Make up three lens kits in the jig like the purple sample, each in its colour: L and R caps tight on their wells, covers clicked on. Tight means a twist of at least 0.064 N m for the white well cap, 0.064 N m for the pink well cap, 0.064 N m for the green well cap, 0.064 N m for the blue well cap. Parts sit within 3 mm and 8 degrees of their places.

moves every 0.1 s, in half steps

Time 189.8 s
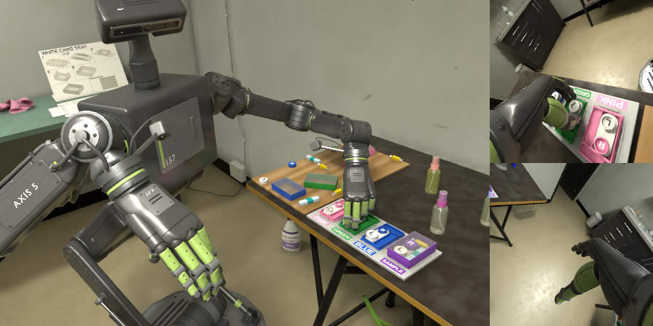C526 R470593358499600501585501448096t515488623i521606624m504606625r487607622l472604602e389586351 L556646457501600500515500599032t515476624i524430625m506430625r490459563l478461557e535608549

L500496503500410500500r500500502
L499498501500404500500m500499500r500500502l501500502e483518511
L499498501500400500500
L500498500500396500500
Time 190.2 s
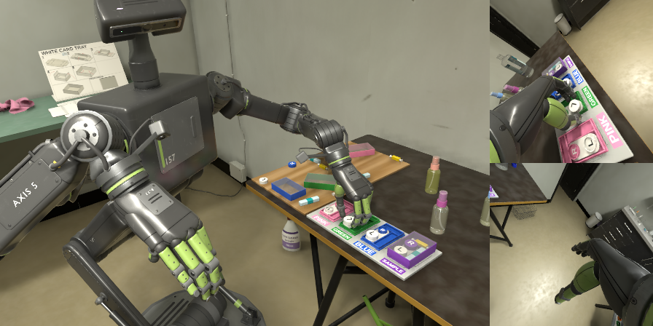C526 R470593358499600501585501448096t515488623i521606624m504606625r487607622l472604602e388586351 L556646457500600500441500581033t515477624i524430625m506429625r490460566l479461559e532611552

L500500500500400497500
L500502500500408497500t500498500i500502500m500502500
L500502503500438500500t500496500i500504500m500504500
L499500501501472501500t500496500i500504500m500504500
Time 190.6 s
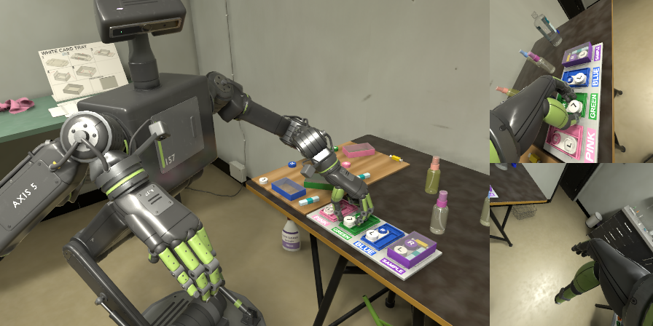C526 R470593358499600501585501448096t515488623i521606624m504606625r487607622l472604602e388586351 L556646457501600499407501538028t515475624i524432625m506431625r490460566l479461560e531620542

Lt500496500i500504500m500504500
Lt500496500i500504500m500504500
Lt500501500i499500500m500504500
Li500499500m500504500
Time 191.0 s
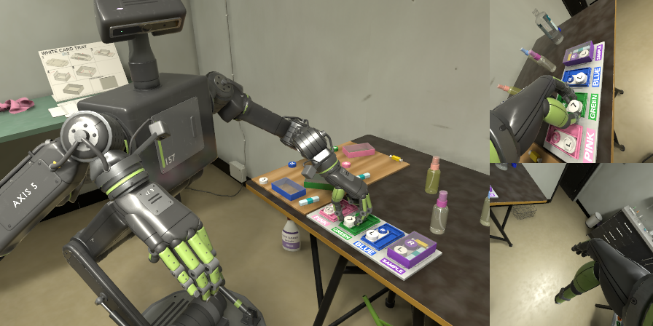C526 R470593358499600501585501448096t515488623i521606624m504606625r487607622l472604602e388586351 L556646457501600500407501537025t515474624i523434625m506435625r490460566l479461560e531620540

Lt500494498i500503499m500501499r500500499
Lt501487497i500506499m500502499r500500497l500500497
Lt501489498i499505499m500501499
Lm500503499r500500497
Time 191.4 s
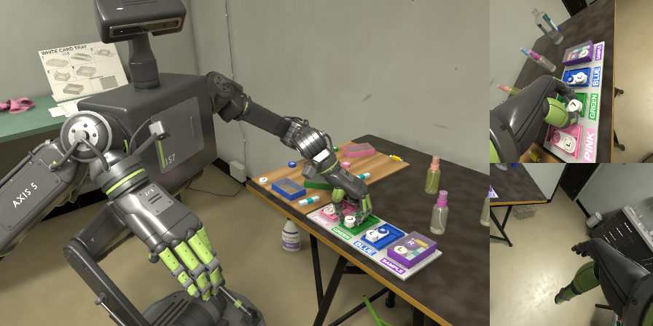C526 R470593358499600501585501448096t515488623i521606624m504606625r487607622l472604602e388586351 L556646457501600500407501537022t515471624i524434625m506435625r490460563l479461557e531620540

L500500503500524500500t501491498i499506498m500504498r500500497l501499498
L500500503500560500500t501490497i499507498m500505498r500500497l501499498
L500500503500588500500t501488497i499507498m500505498r500500497l501499498
L500498500499602501500t501486496i499508498m500505498r500500497l500500498
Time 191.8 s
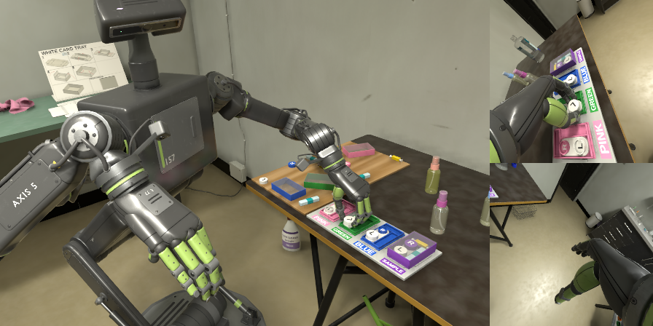C526 R470593358499600501585501448096t515488623i521606624m504606625r487607622l472604602e388586351 L556646457501600501434500575021t516471624i524435625m506436624r490460560l479459554e532615549

L501498501499604501500t501484496i499509498m500506498l500500498e513444541
L501498501497598500500r500499497l500500498
L501498501499594501500l500499498
L500498500499590501500
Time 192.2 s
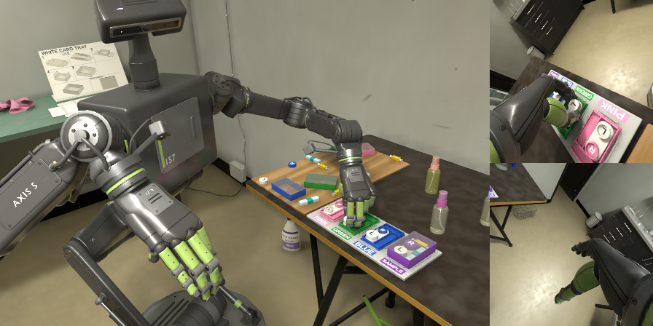C526 R470593358499600501585501448096t515488623i521606624m504606625r487607622l472604602e388586351 L556646457501600501500499600021t516471624i524435625m506436624r490459557l479459552e535607553

L500498500497578500500t500489497i499506498m500505498
L499498499497548500500t499496499i500502500m500501500l500501501
Lt496500499i500498500m500498500r500500501
Lt495502499i500496500m500495500
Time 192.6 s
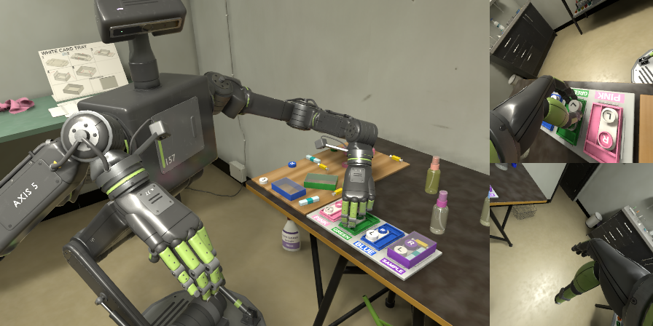C526 R470593358499600501585501448096t515488623i521606624m504606625r487607622l472604602e388586351 L556646457500600499529500596024t519474624i524434626m506435624r491459557l478460552e537607548

L500498500t496503500i500495500m500494500
Lt497502500i500496500
hold
hold
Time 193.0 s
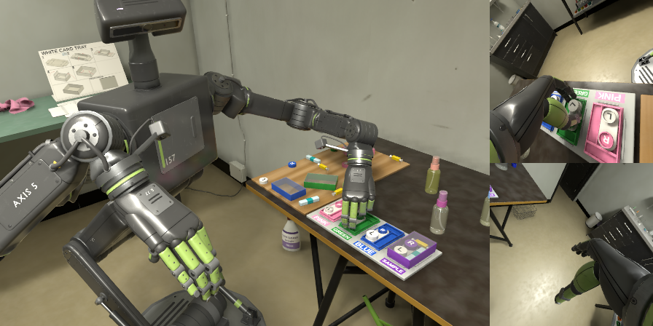C526 R470593358499600501585501448096t515488623i521606624m504606625r487607622l472604602e388586351 L556646457501600499529500596032t517477624i524429625m506430625r491459558l478460553e537607548

L499498501501492499500t498500499
L501498501501462499500m500501500
L500496503500432500500
L497496503500414500500m500500501r500500502l500500502e473526527
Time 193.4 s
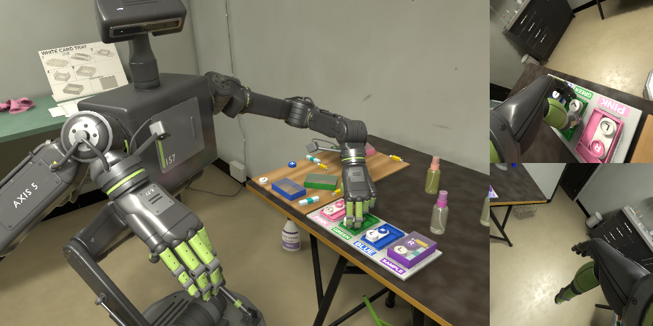C526 R470593358499600501585501448096t515488623i521606624m504606625r487607622l472604602e388586351 L556646457501600501495500600032t515477624i524429625m506431625r491459558l478460553e535606552

L497498503500406500500t500500501r500500504l500500503
L499500501499400499500m500499501r500501503l500500503e480540494
L500498500499396499500m500499500l500500503
L500498500500398500500r499500502
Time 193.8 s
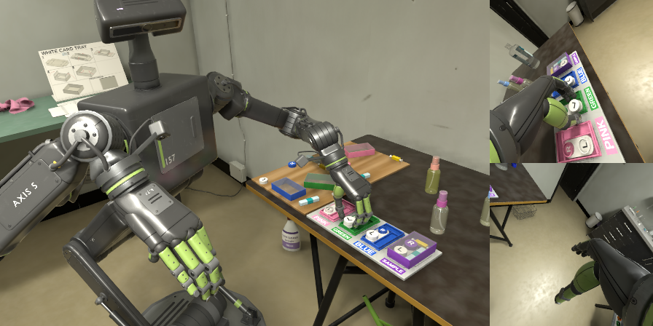C526 R470593358499600501585501448096t515488623i521606624m504606625r487607622l472604602e388586351 L556646457501600500429501570032t515477624i524429625m506430625r491460561l478460557e531615551

L501498501500406500500r500500502
L499502501500432500500t500495500i500506500m500505500r500500504l501501503
L499502501501466499500
Lt500495500i500506500m500505500
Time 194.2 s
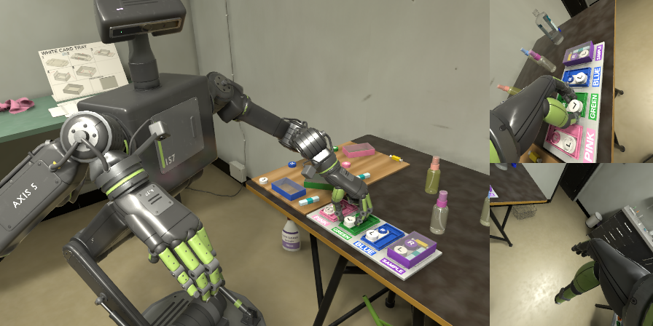C526 R470593358499600501585501448096t515488623i521606624m504606625r487607622l472604602e389586351 L556646457501600499407502537025t515473625i524434626m506434625r490460565l479461560e530622541

Lt500500499m500505500
Li499501500m500505500
Lm500506500
Lt501492499i499504499m500501499l500500499
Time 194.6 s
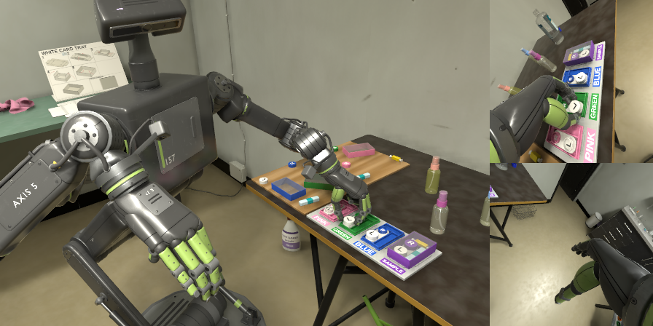C526 R470593358499600501585501448096t515488623i521606624m504606625r487607622l472604602e389586351 L556646457501600500407501537024t515475624i523435626m506438626r490460566l479461560e530622540

Lt501485497i499507498m500503498r500500497l500500497
Lt501488498i500506498m500502498l501500497
Lt501488497i499507498m500504498r500500497
L500498500500518500500t501488497r500500497l501499498
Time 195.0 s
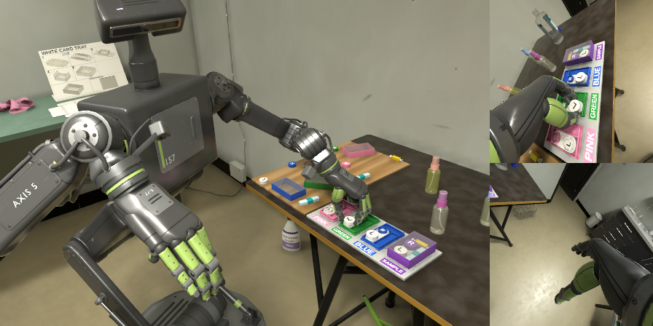C526 R470593358499600501585501448096t515488623i521606624m504606625r487607622l472604602e389586351 L556646457501600500408501538021t515472624i524436625m506437625r490460563l479461557e530622540

L500498500500552500500m500505498l500500498
L500500503499582501500t501487497i499508498r500500497l500500498
L500500503500600503500r500500497l500500498
L501498501499606501500t502484496i499509497m499505498l500499498e514442545
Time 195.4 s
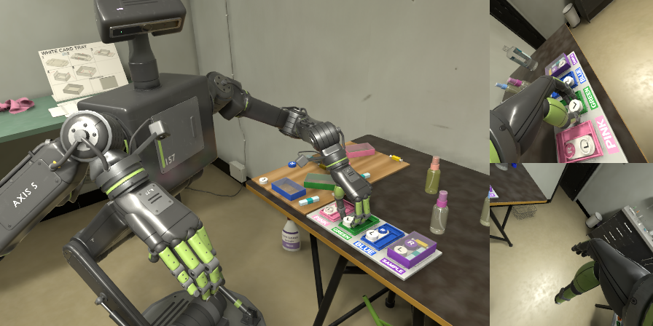C526 R470593358499600501585501448096t515488623i521606624m504606625r487607622l472604602e388586351 L556646457501600501439500579021t515472624i524435626m507438624r491460560l479460554e531615550

L501498501499602501500t502483495i498510497r499499498l500499498
L501498501499598501500m500506498l500499498
L497500500499592501500t501485496i499513497m500506498r500499498
L499500499497582500500i499512497r500499499
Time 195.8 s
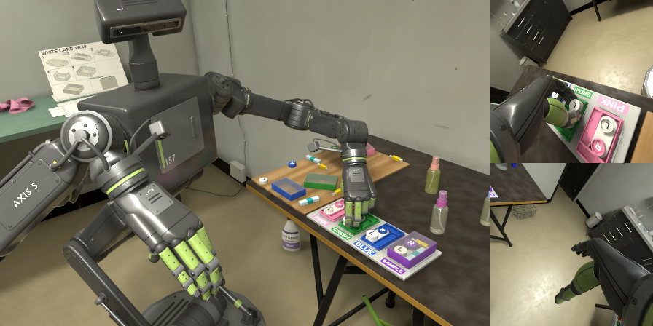C526 R470593358499600501585501448096t515488623i521606624m504606625r487607622l472604602e389586351 L556646457501600500513500599021t519473625i524435626m506438624r490459557l478459552e535608551

L499498499497552500500t498483495i499511497m500505498r500499499l500499499
L499498501500520500500t494482495m500504499r500498499
hold
Lt495482494i499509497m500506497
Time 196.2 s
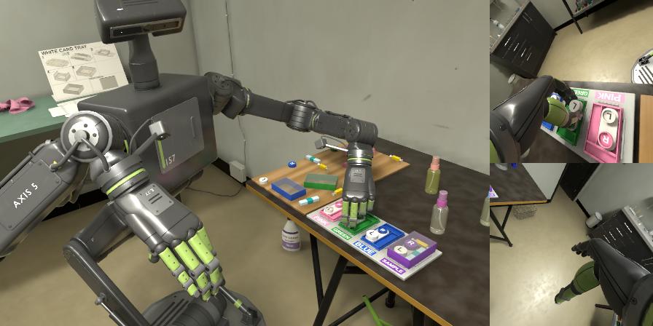C526 R470593358499600501585501448096t515488623i521606624m504606625r487607622l472604602e389586351 L556646457500600500528500596021t521473625i524436626m506438625r490457556l478458551e536608547

hold
hold
Lt496484495i498507498m500505498r499500501
L500498500t495491498i499501499m500499500r499501502l500500502
Lt494500500i500495500m501493501r500502505l501502504
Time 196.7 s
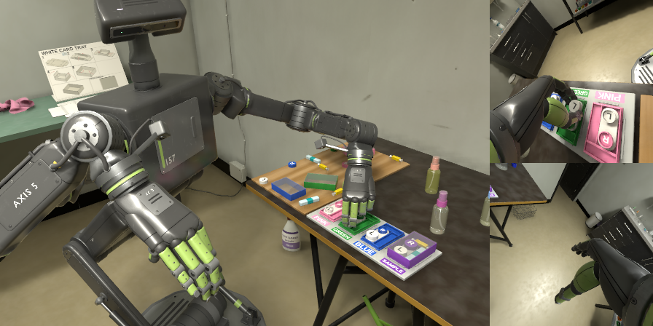C526 R470593358499600501585501448096t515488623i521606624m504606625r487607622l472604602e389586351 L556646457501600500528500596022t521474624i524436625m506438624r490458557l478458551e536608547

Lt494504500i500493500m501491501r500502508l501503507
Lt494505500i500494500m501492501r500501507
Lt495504499i500497500m500496500l500501504
Lm500499500r500500502
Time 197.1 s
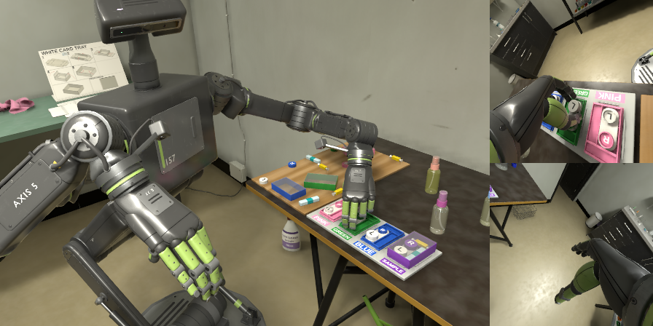C526 R470593358499600501585501448096t515488623i521606624m504606625r487607622l472604602e389586351 L556646457501600500528500596035t516478624i524429625m507428625r490460565l479461558e537608547

hold
L499498501500484500500m500501500
L499498501500454500500
L497498503500428500500t499498500e478512531
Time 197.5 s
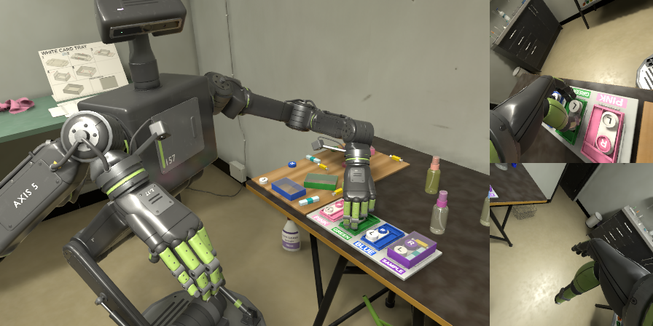C526 R470593358499600501585501448096t515488623i521606624m504606625r487607622l472604602e389586351 L556646457501600500520500598036t514479624i524429625m507429625r490460566l478461559e536608550

L496496501499412499500t501498501e466542517
L499498501499402499500t502499501
L500498503500396500500e480544483
L500498503500400500500
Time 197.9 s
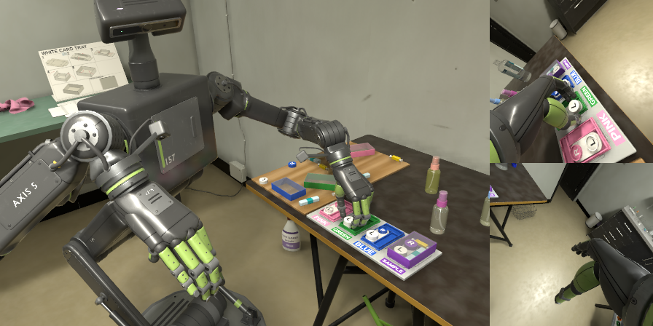C526 R470593358499600501585501448096t515488623i521606624m504606625r487607622l472604602e388586351 L556646457501600500447500584034t515478625i524429625m507429625r490460566l478461559e530616551

L500500500500412500500
L500502500500434500500t500494500i500505500m500505500
L499500501501466499500
Lt500494500i500505500m500505500
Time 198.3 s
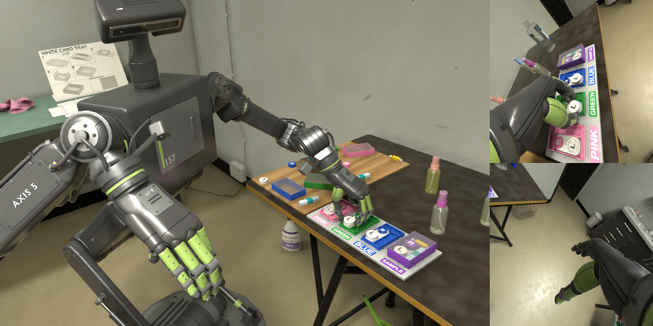C526 R470593358499600501585501448096t515488623i521606624m504606625r487607622l472604602e388586351 L556646457501600499413501550026t515474625i524432625m507433625r490460566l478461559e528623543

Lt500495500i500505500m500505500
Lt500499500i500505500m500501500
Lt500495498i499502499m500502499
Lt501485495i499505498m499506497r500500498l501499498
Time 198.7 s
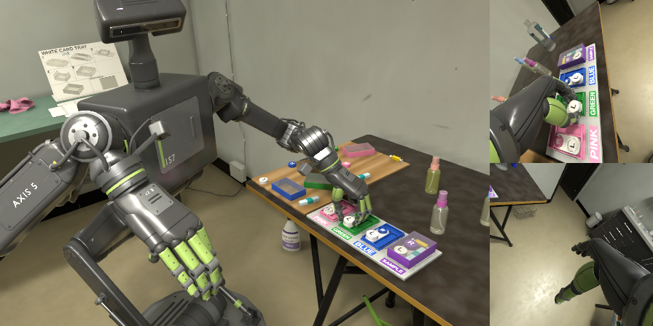C526 R470593358499600501585501448096t515488623i521606624m504606625r487607622l472604602e388586351 L556646457501600500413501550023t515473625i524435625m507434625r490460566l478461559e528623543

Lt502477492i498508497m499510496r500500497
L501500501500512500500t502477492i499510497m499511496l501499497
L501500501500540500500t502478493r500500497
L501500501500566500500i498511497r500500497l500500498
